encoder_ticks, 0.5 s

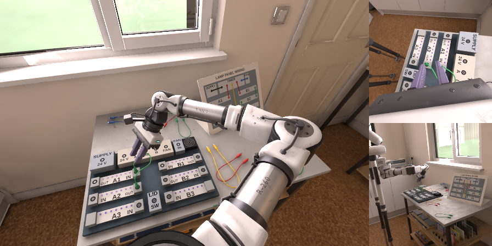R joints 67 96 -94 114 -50 71 105, 631 46 176, -24 57 -78, 92 39 1, 25. Torso joints 604. Base. Camera 249 -23 670, 70 -20 -69, -28 -96 0
2813,3137,977,3345,1484,2851,3242,25,604,0,0,2048

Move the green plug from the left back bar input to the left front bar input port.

2728,3089,930,3225,1456,2894,3136,25,604,0,0,2048
